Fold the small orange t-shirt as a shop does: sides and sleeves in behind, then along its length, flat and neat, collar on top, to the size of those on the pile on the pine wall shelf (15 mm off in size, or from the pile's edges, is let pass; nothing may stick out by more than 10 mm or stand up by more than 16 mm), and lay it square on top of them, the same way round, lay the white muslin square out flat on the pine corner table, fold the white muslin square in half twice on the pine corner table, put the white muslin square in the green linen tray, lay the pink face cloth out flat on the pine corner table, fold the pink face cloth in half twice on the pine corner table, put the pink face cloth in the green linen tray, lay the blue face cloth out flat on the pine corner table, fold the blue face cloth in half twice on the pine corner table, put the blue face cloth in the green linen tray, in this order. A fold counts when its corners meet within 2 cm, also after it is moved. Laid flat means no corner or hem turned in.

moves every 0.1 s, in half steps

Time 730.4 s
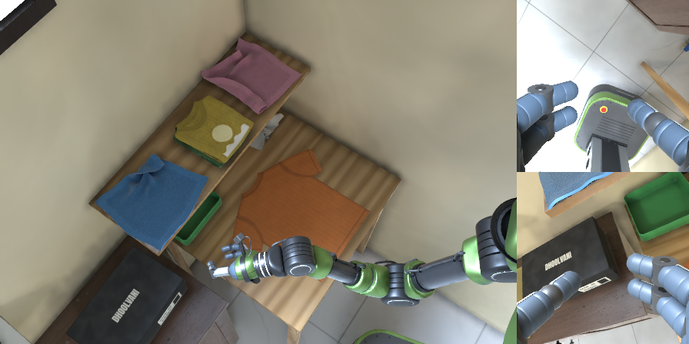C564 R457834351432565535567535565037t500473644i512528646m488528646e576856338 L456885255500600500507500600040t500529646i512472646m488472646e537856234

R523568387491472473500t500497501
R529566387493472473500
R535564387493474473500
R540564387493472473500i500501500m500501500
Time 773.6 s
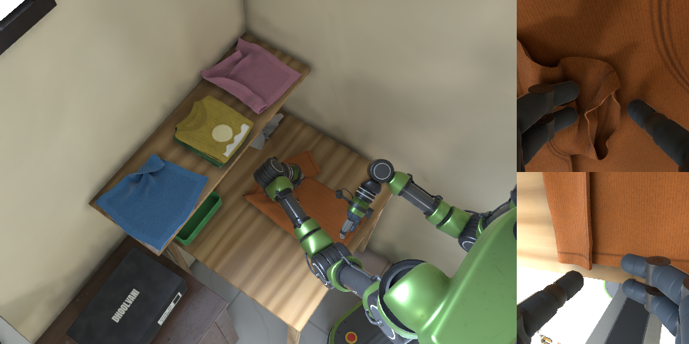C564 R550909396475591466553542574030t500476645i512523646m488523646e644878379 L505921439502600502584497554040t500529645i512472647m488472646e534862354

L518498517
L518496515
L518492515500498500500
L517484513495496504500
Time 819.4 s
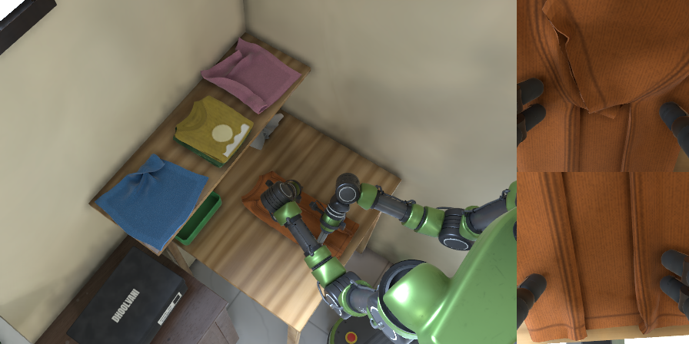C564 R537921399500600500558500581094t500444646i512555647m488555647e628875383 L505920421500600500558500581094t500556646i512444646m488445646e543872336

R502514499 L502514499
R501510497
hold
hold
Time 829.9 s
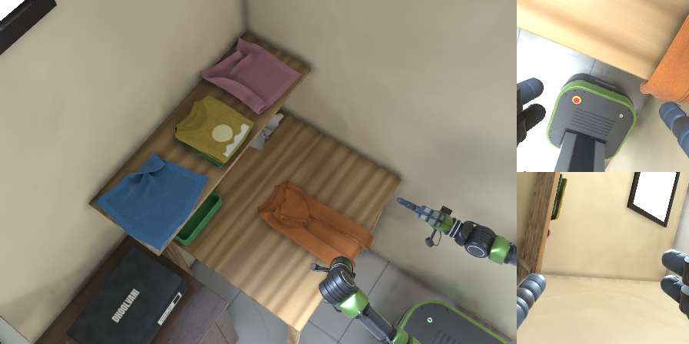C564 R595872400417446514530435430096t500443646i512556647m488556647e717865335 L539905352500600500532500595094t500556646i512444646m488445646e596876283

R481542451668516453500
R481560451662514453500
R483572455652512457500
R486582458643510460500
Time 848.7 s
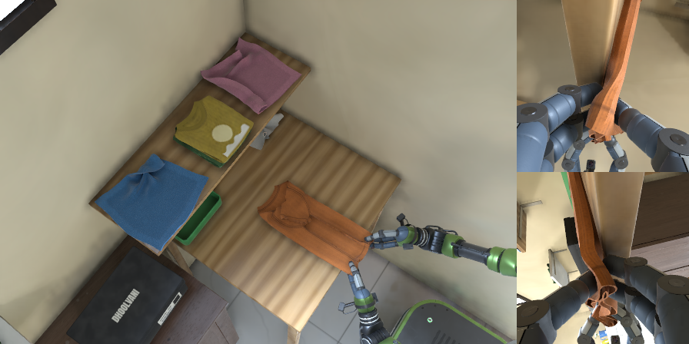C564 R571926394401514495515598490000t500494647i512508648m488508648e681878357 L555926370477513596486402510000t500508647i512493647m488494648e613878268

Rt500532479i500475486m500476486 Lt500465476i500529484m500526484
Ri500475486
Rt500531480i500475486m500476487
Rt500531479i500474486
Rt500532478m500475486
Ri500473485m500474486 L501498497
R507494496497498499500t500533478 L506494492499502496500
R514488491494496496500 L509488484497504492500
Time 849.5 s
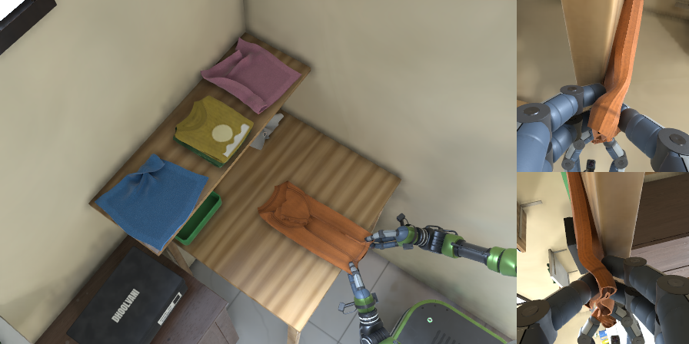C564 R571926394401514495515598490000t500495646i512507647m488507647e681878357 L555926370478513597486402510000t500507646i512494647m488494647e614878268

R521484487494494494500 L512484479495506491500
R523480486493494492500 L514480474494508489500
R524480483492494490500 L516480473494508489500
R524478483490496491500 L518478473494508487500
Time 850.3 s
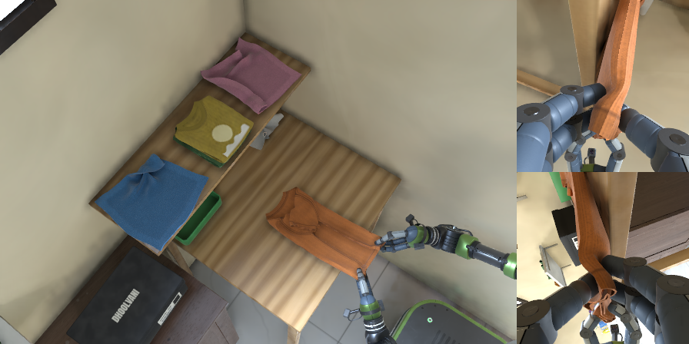C564 R579920388404524488526595482000t500495646i512507647m488507647e693875347 L561920363486522597475405518000t500507646i512494647m488494647e626876258

R539468472491500486500 L539470472491500486500
R539468472491500486500 L539468472491500486500
R539468472491500486500 L539468472491500486500
R540470474489500487500 L537470473491500486500
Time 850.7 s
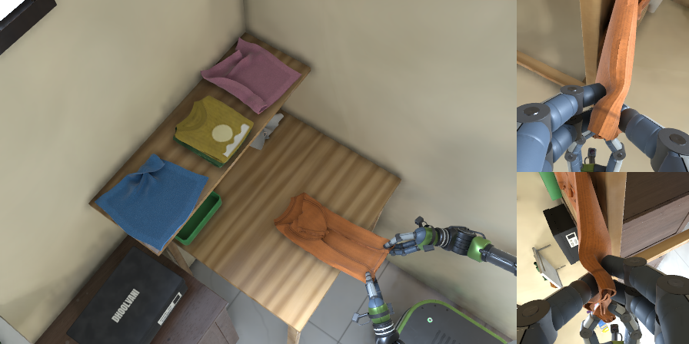C564 R585915384406530487533592477000t500495646i512507647m488507647e701872339 L567915359488528595467408523000t500507646i512494647m488494647e633873250

R538472474490500489500 L535472473491500486500t500467478
R536476475492500490500 L535476473492500488500
R534478476492500490500 L533478474492500490500
R533480478492500490500 L534480476492500490500
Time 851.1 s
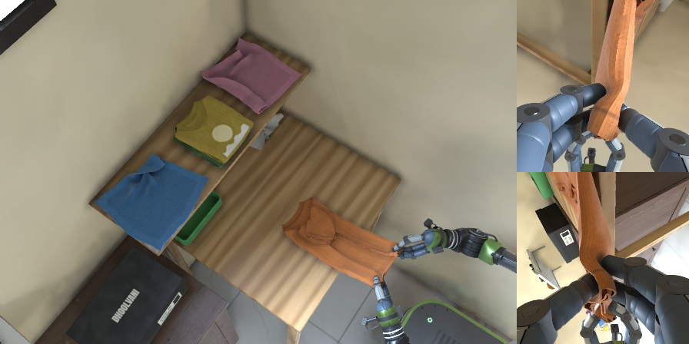C564 R591911380408536485539588473000t500495646i512507647m488507647e707868333 L572911354490534594461412527000t500507646i512494647m488494647e639869243

R533480478492500490500 L532480476493500492500
R533480478492500490500 L532480476494500489500
R532480476493500492500 L532482476494500489500
R532482476493500492500 L532482476494500489500
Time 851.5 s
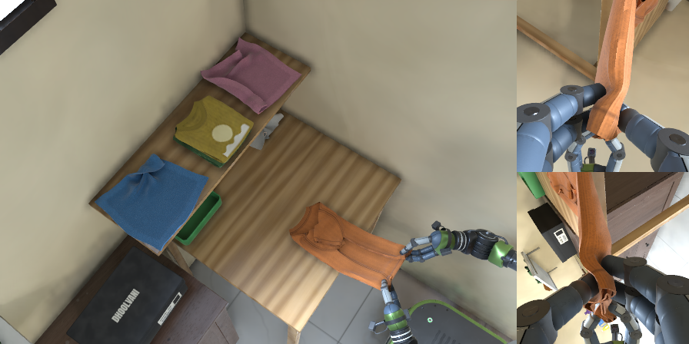C564 R596908377410540483543585469000t500495646i512507647m488507647e711865328 L577909351492537592457415531000t500507646i512494647m488494647e643866237

R532482476493500492500 L532482476493500492500
R531482479495500491500 L530482477493500492500
R524486483496500493500 L522486484
hold
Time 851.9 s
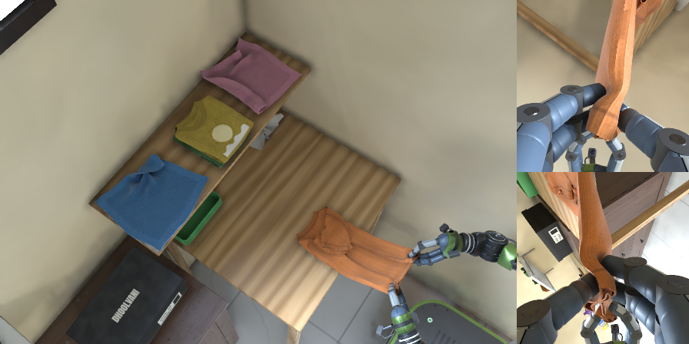C564 R600906373412544482547582467000t500495646i512507647m488507647e715861323 L582906347494541591453418534000t500507646i512494647m488494647e646862232

L505496496
R502498499 L502498499499500498500
hold
hold
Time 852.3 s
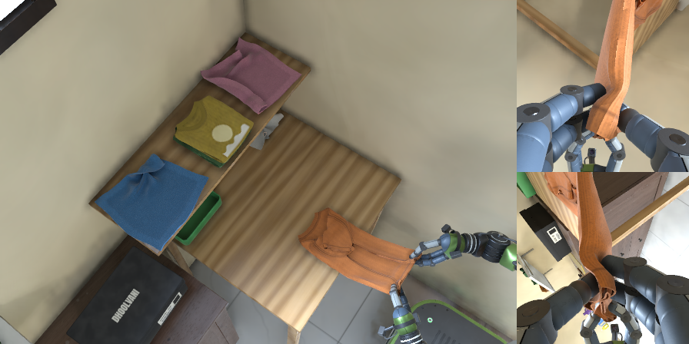C564 R601905372412544482548581466000t500495646i512507647m488507647e716860322 L583905347494542591452419534000t500507646i512494647m488494647e646862231

hold
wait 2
R494490506496500495500 L493490504498502494500
R487480511490498491500 L485480507496502489500
R479472513487498487500 L479470512493504485500
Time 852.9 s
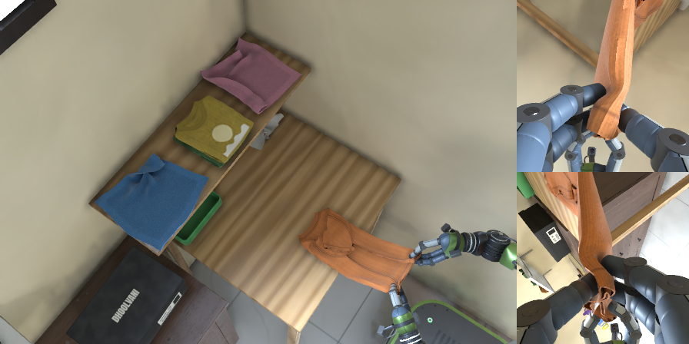C564 R601904373413545481549580465000t500495646i512507647m488507647e715860323 L582904347496542591451420535000t500507646i512494647m488494647e647862232

R477468514487496487500 L477468512492504484500
R477466514487496487500 L475468513492504482500
R478466516487496486500 L475468513492504482500
R476466517487498486500 L475468513492504482500
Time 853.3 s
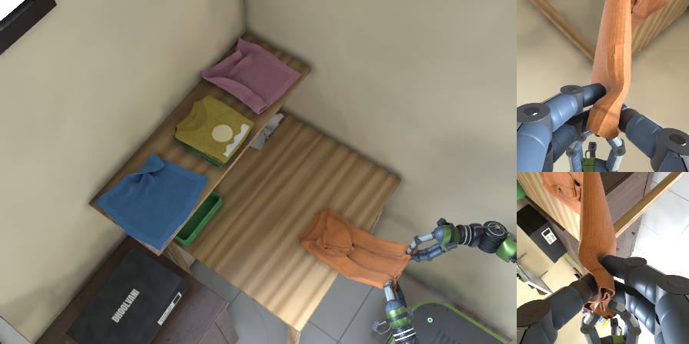C564 R597899375417550476556573461000t500495646i512507647m488507647e714862325 L579899349502546589445427539000t500507646i512494647m488494647e648863237

R476468517487498486500 L475468513492504482500
R474470517487498486500 L474470515492502482500
R474474517487498486500 L474474517490502482500
R475476519486500484500 L472476518490500482500
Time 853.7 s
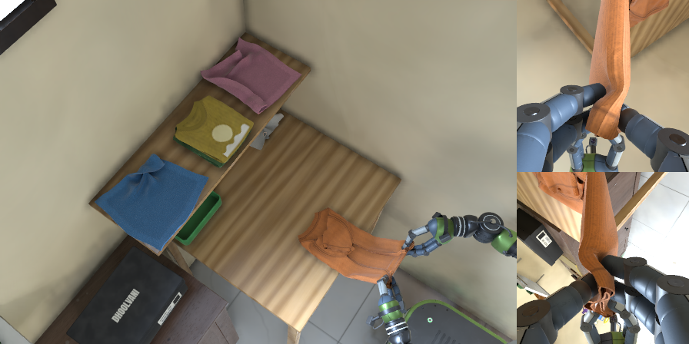C564 R593895377421555471562566457000t500495646i512507647m488507647e711865328 L575895352509550586439434544000t500507646i512494647m488494647e647866241

R475478519488500483500 L472478518488500483500
R473478520488500483500m500474485 L472478518488500483500
R473478520488500483500 L472478518488500483500
R473478520488500483500 L472478518488500483500
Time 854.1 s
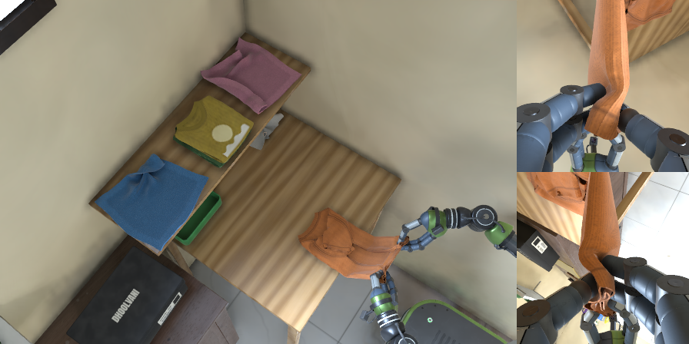C564 R589892380427559467567557453000t500495646i512507647m488507647e706869333 L571892355514554583433443548000t500507646i512494647m488494647e642869246

R473478520488500483500 L472480518488500483500
R473480520488500483500 L472480518487500481500
R474480522488502483500 L470482519487498481500
R472484522488502483500 L471484520487498481500
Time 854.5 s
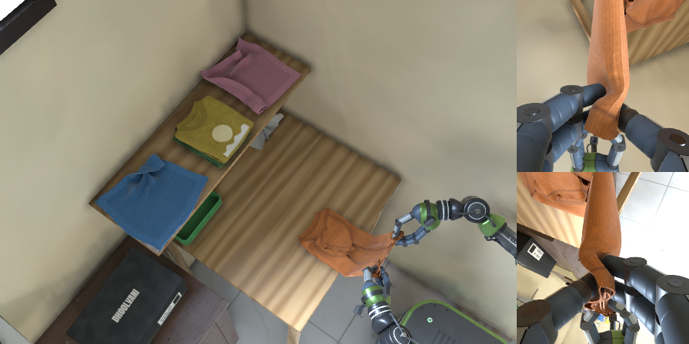C564 R585889383432563463572547449000t500495646i512507647m488507647e700872339 L567889357519558579428453551000t500507646i512494647m488494647e636872251

R470486523487502481500 L469486521488498483500
R470488523487500481500 L469488521488500483500
R470490523487500481500 L467490522485500482500
R468492524487500481500 L467492522485500482500
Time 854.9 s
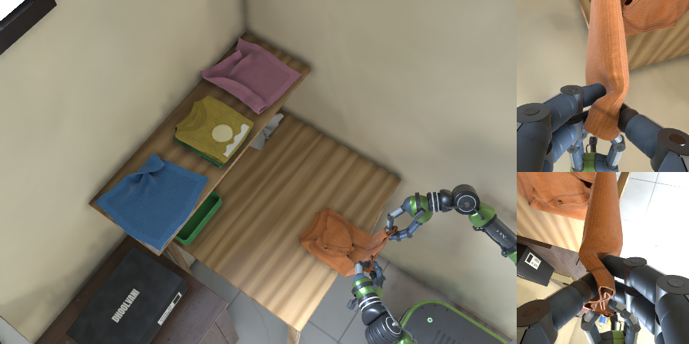C564 R580887387439567458576536446000t500495646i512507647m488507647e692875347 L562887361525561576424464554000t500507646i512494647m488494647e629875257

R468492524487500481500 L467492522485500482500
R468490524487500481500 L467492522487500481500
R470490523485500482500 L467490522487500481500
R468492524487500481500 L467492522485500482500
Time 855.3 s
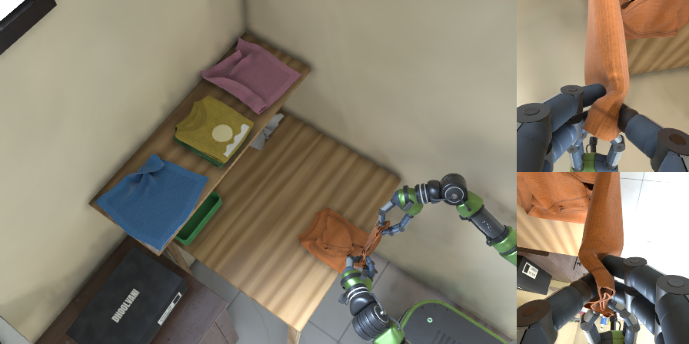C564 R575886390446570453579524444000t500495646i512507647m488507647e683877354 L557886365531563571421476556000t500507646i512494647m488494647e620877264

R468494524487500479500 L467494522485500482500
R466498524487500479500 L465498522485498480500
R465504527485502480500 L464504525485498480500
R463508527485502480500 L462508526485500480500
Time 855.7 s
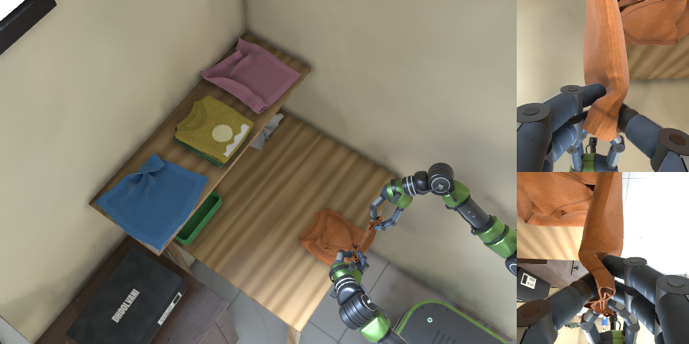C564 R570886394452571449581513443000t500495646i512507647m488507647e673878362 L552886368537565566419487557000t500507646i512494647m488494647e610878272

R461510528487500479500 L462510526485500480500
R461512528487500479500 L460512526485500480500
R461512528487500479500 L460514526485500480500
R463516527487500479500 L460516526487500479500
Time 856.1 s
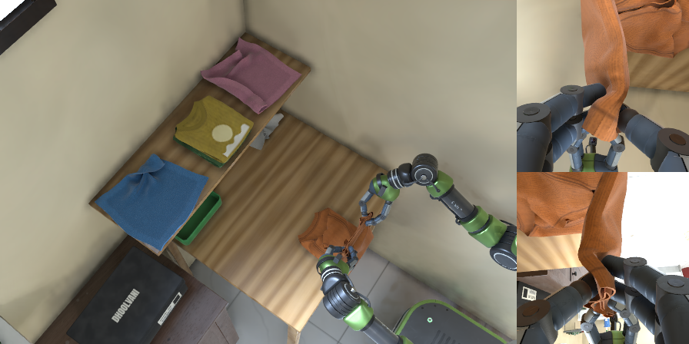C564 R563888398461572442582497442000t500495646i512507647m488507647e663876370 L545888373545566560419503558000t500507646i512494647m488494647e600877279

R463516527487500481500 L462518526487500481500
R465520527488500483500 L462520526488500483500
R465524527488500483500 L464524525489500485500
R466528524489500485500 L466526524489500485500
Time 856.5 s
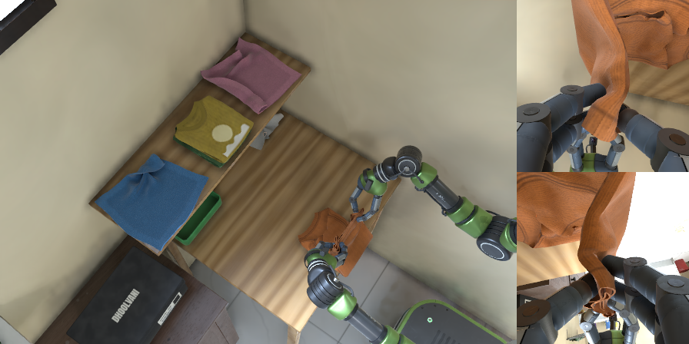C564 R558891403469571437581485443000t500495646i512507647m488507647e655874377 L539892377552564556420515558000t500506646i512494647m488494647e592874285

R466530524491500486500 L467530522489500487500
R468532524491502486500 L467532522489498487500
R468532524492502488500 L467532522490498489500
R470532523492500488500 L469534521492500488500
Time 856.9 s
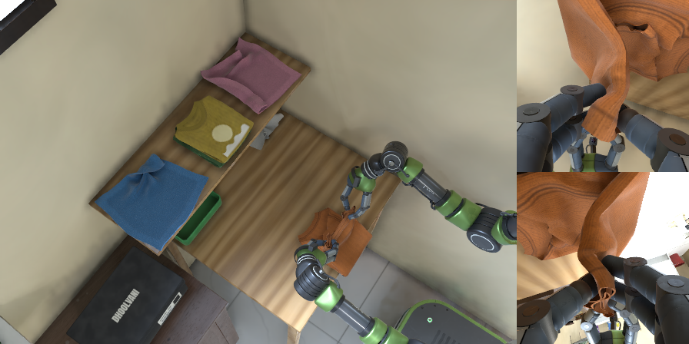C564 R552897407474570433579476444000t500495646i512507647m488507647e648871382 L534897381557563552421524556000t500506646i512494647m488494647e585872290

R471534520492500488500 L471534520492500488500
R473534520492500490500 L472534518492500490500
R476536517494500489500 L474536517493500492500
R480538515495500491500 L477538514493500492500
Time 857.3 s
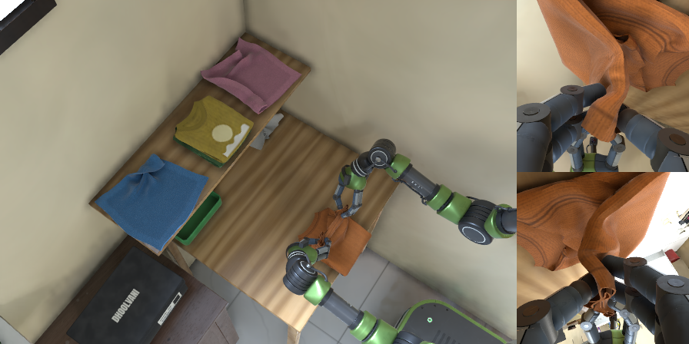C564 R548902410478568430578468445000t500495646i512507647m488507647e642867387 L529902384561562549423532555000t500506646i512494647m488494647e579868295

R482538515495500491500 L479538513493500492500
R482540515495502491500 L481538513493498492500
R482540515496502493500 L481540513494498494500
R482540515496500493500 L481540513496500493500
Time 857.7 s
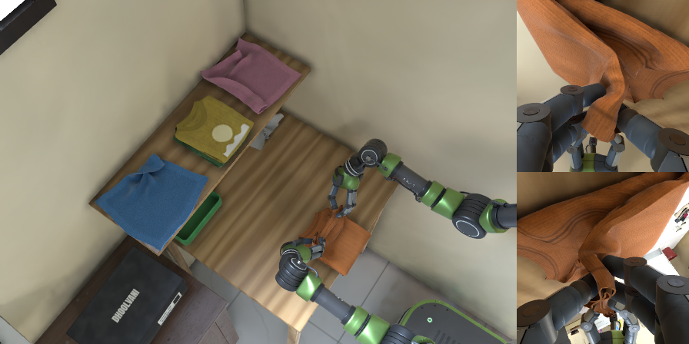C564 R544909412481567428576463446000t500495646i512507647m488507647e637864390 L526909386564561547424537554000t500506646i512494647m488494647e574865299

R483538512496500493500 L483538512496500493500
R488526508 L488526508
L492514503
hold
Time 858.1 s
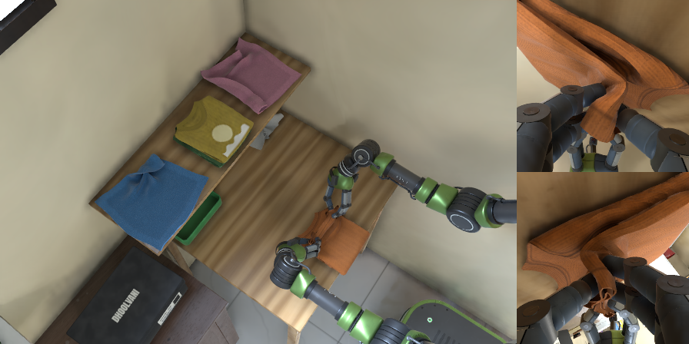C564 R542914414483566426575460447000t500495646i512507647m488507647e633861393 L524914388566560546426541553000t500506646i512494647m488494647e570862302

hold
R502498499
hold
hold
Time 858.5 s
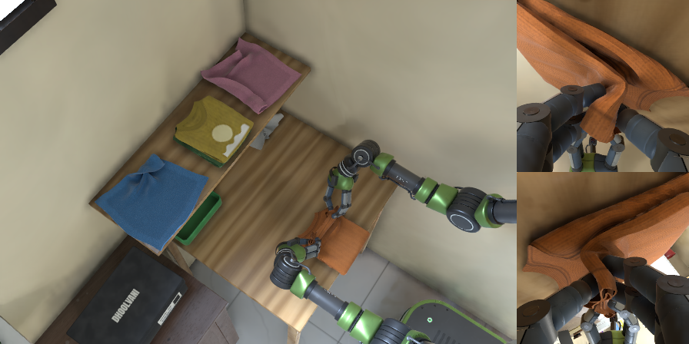C564 R542914414483566426575460447000t500495646i512507647m488507647e633861393 L524914388566560546426541553000t500506646i512494647m488494647e569862302

hold
hold
hold
L499498498
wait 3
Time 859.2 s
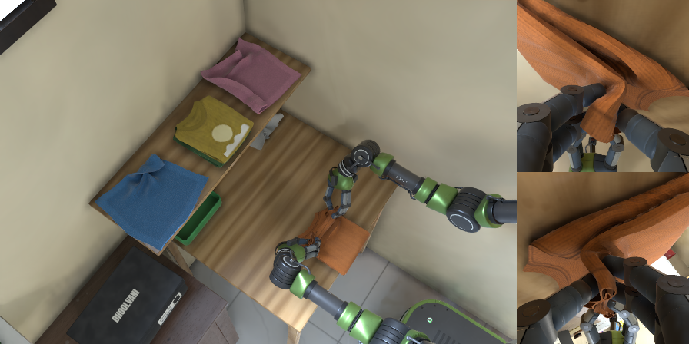C564 R542914414483566426575460447000t500495646i512507647m488507647e633861393 L523914388566560546426541553000t500506646i512494647m488494647e569862302

hold
R502500499499500498500 L501500497497500499500
R500504500497500497500 L502504499497500497500
R500508500496500495500 L500508500496500495500
R501508502496500495500 L500508500
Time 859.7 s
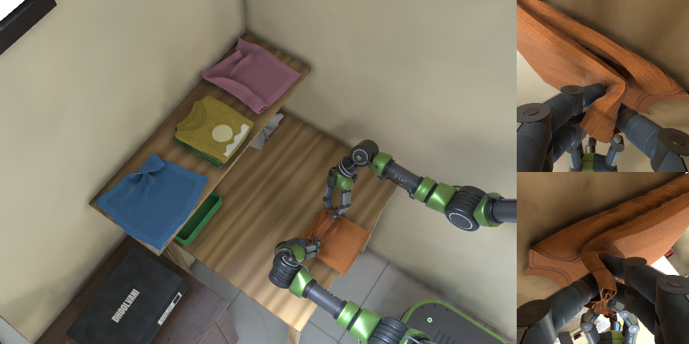C564 R542915414485565426574458448000t500496646i512507647m488507647e632860394 L523915388567559545426543552000t500506646i512494647m488494647e568861302

R501506502
L501502497499500498500
hold
hold
hold
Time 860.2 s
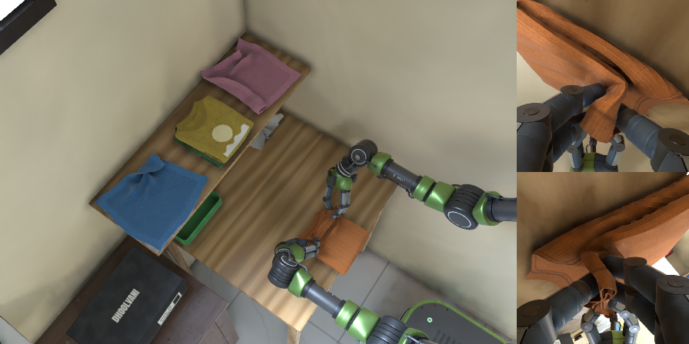C564 R542916414485565425573456448000t500495646i512507647m488507647e631859394 L523916388567559545427544552000t500506646i512494647m488494647e568860303

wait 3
Rt500532478
Rt500525484i500480489m500481489 Lt500475484i500520489m500520489
Rt500502495i500499496m500500496 L499498498t500497494i500500496m500500496
R500498500t500479499i500518499m500518499 Lt500519499i500481499m500481499
Rt500473500i500523500m500523500 Lt500525500i500475500m500476500
Rt500470501i500526501m500525501 Lt500528502i500473501m500474501
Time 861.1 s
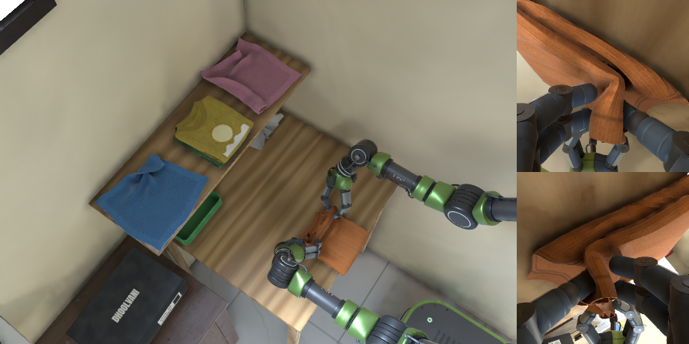C564 R542916414485565425573456448020t500482645i512518646m488519646e631859395 L523916388567559545427544552020t500519644i512482646m488482646e567860303

Rt500485501i500513501m500513501 L502498499t500514501i500486501m500486501
Rt500496500m500504500 Lt500504500i500496500m500495500
Ri500499500 Lt500499500m500501500
hold
R501496497 L500496500
R500496500
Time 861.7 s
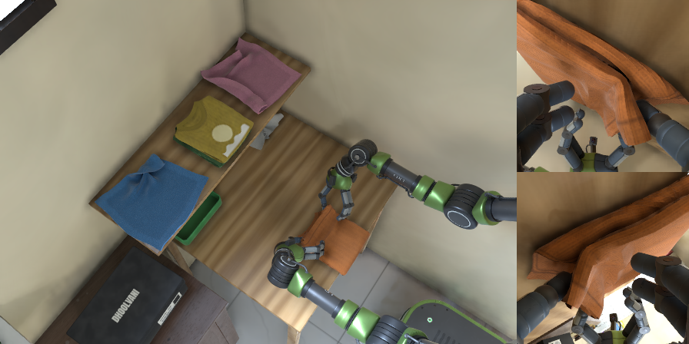C564 R541916414485565425573456448046t500468645i512531647m488531646e631859395 L523916388567559545427544552046t500532645i512469647m488469647e567860303

hold
L500498500
R500496500 L500498500
R498496501 L498496501
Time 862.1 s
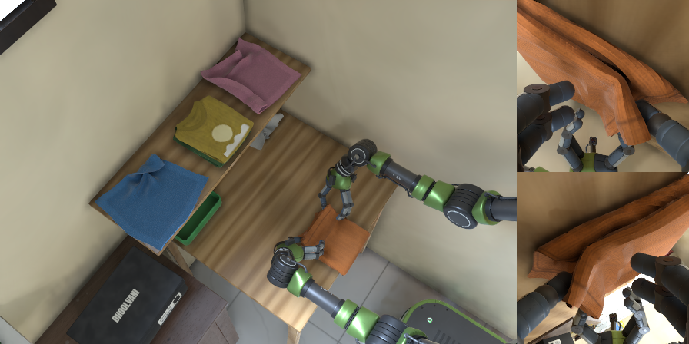C564 R541915415485565425573456448046t500468645i512531647m488531646e631859395 L523916388567559545427544552045t500532645i512469647m488469647e567860303

R499496503 L496496501
R498496505 L494496500
R497496510 L489496499
R496496514 L485496499
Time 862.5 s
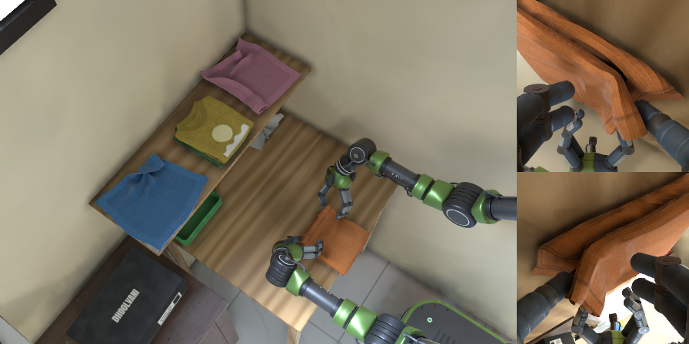C564 R541915415485565425573456448046t500468645i512531647m488531646e630858396 L521915389567559545427544552045t500532645i512469647m488469647e566859304

R495496516 L482496498
R494494519 L480494496
R494490521 L477490495
R499482522 L475486489
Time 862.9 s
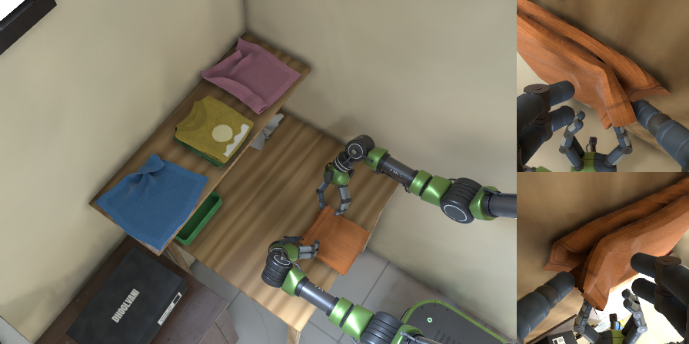C564 R539915418485565425573456448046t500468645i512531647m488531646e628855398 L518915388567559545427544552045t500532645i512469647m488469647e563857305

R503474522 L473478482
R505462521 L470470474
R508456523 L468464467
R508452523 L466462463
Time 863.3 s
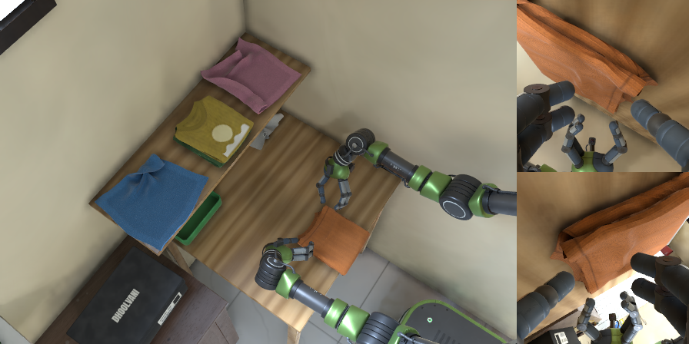C564 R540910422485565425573456448046t500468645i512531647m488531646e627854400 L513911385567559545427544552045t500532645i512469647m488469647e560855304

R508450523 L466462463
R508460516 L473468469
R506474511
hold
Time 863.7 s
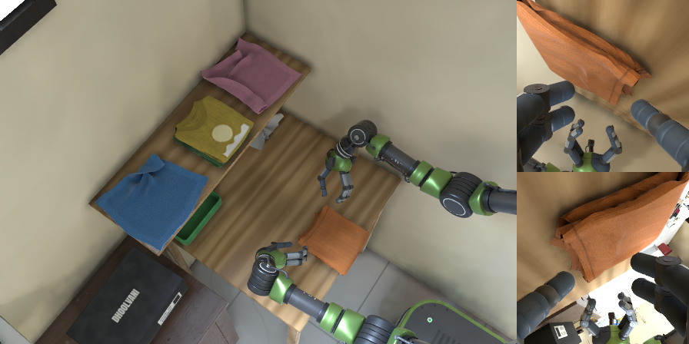C564 R540904425485565425573456448046t500468645i512531647m488531646e628853401 L509906381567559545427544552045t500532645i512469647m488469647e558855302

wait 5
L504498499
hold
hold
hold
R505500484508500506500 L518496504501500510500
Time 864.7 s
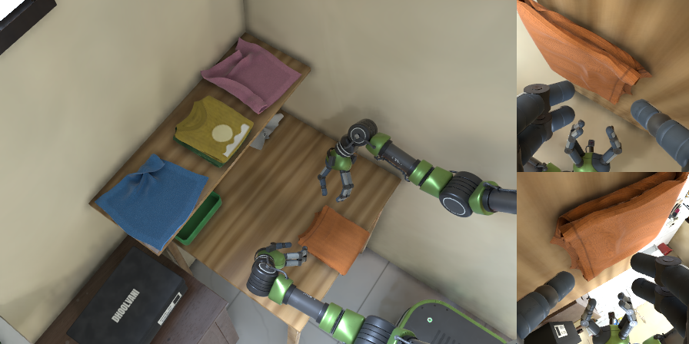C564 R541903426485565425573456448046t500468645i512531647m488531646e628853402 L508906380567559545427544552045t500532645i512469647m488469647e558855302

R509500470517498511500 L535496509503502522500
R511502458525498517500 L551496512506502530500
R514502453528498520500 L557496512507504533500
R513502451528498520500 L560496514510504535500
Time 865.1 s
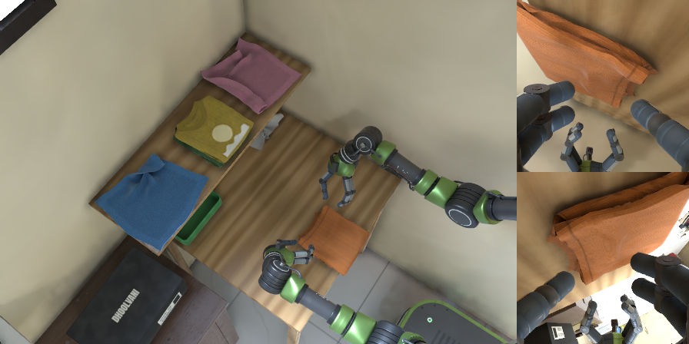C564 R541904422482570431576465445046t500468645i512531647m488531646e633860394 L513906382561565546423535554045t500532645i512469647m488469647e567862299

R513504451528498520500 L558496514510504535500
R512504454528496520500 L556498515510504535500
R512504454529496522500 L556496515508502535500
R514504453529496522500 L558496514508502535500
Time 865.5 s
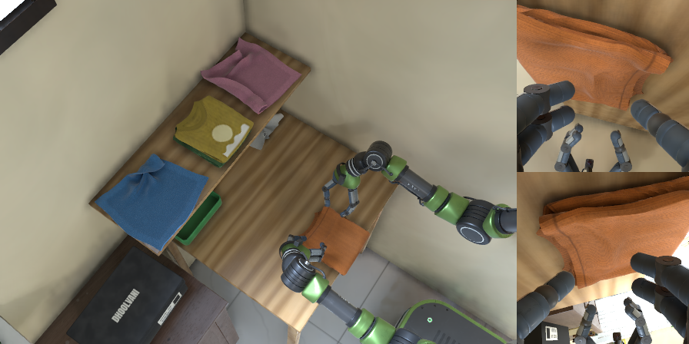C564 R543905414474578444580485442046t500468645i512531647m488531646e642868385 L522906385547574548419515557045t500532645i512469647m488469647e579869295

R514506453526498521500 L556498515509502533500
R513514464520498514500 L545508508506502523500
R512522475 L530520500
R510530486 L518530496502502506500
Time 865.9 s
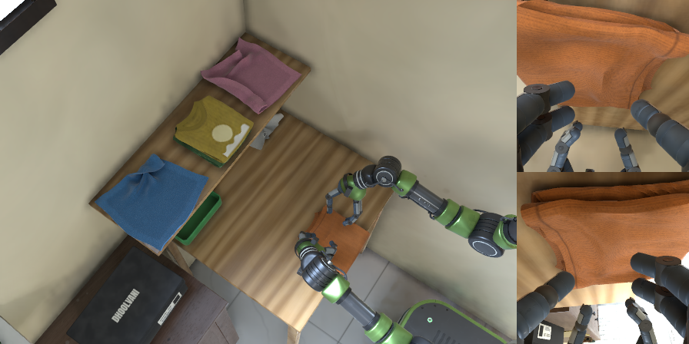C564 R545907408467582453582499442046t500468645i512531647m488531646e649872377 L530907386536579550418501558045t500532645i512469647m488469647e588872291

R509534490 L511536494
R508536493 L510536492
R510536492 L510534492
R508530493 L509528495
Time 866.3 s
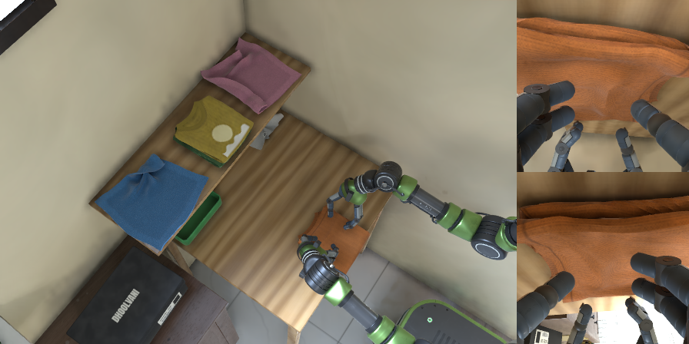C564 R546913407467582453582500442046t500468645i512531647m488531646e651873376 L531912385536579550419500558045t500532645i512469647m488469647e590873290

R507524496 L505524496
R504520499 L501520497
R502518499 L501518497
R500518500 L500518500
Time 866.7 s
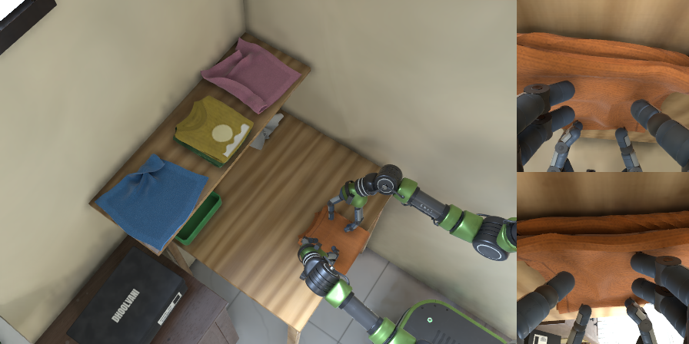C564 R547916407467582453582500442046t500468645i512531647m488531646e652873376 L531916385536579550419500558045t500532645i512469647m488469647e590873289

R502516499 L502518499
R502516499 L502516499
R502516499 L502516499
hold
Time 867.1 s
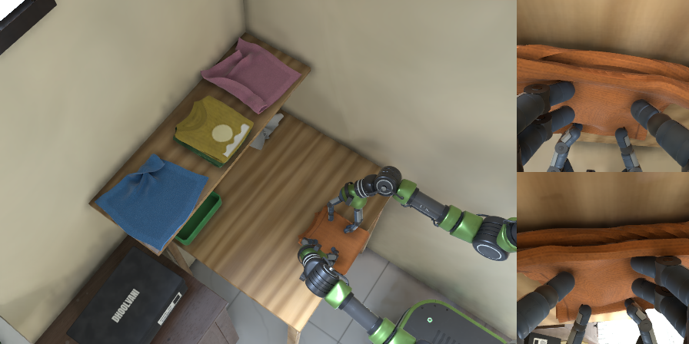C564 R547919407467582453582500442046t500468645i512531647m488531646e652873376 L531919385536579550419500558045t500532645i512469647m488469647e590873289

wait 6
R501500497 Li500501500
hold
L503500497
R505500496 L505500496
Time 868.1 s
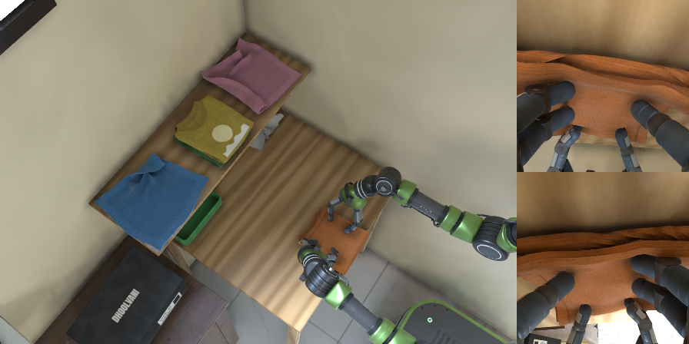C564 R547920407467582453582500442046t500468645i512531647m488531646e652873376 L531920385536579550419500558045t500532645i512469646m488469647e590873289

R508500493 L508500493
R512500492 L512498492
R513500489 L514500491
R513500489 L514500491
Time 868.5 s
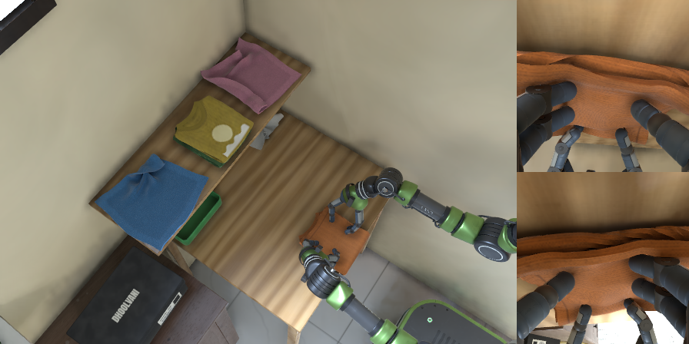C564 R548920406467582453582500442045t500468645i512529646m488531646e653874375 L533920384536579550419500558045t500532645i512471646m488469647e592874288

R512500492 L512500492i500499501
Ri500502500
L505498496i500498501
hold
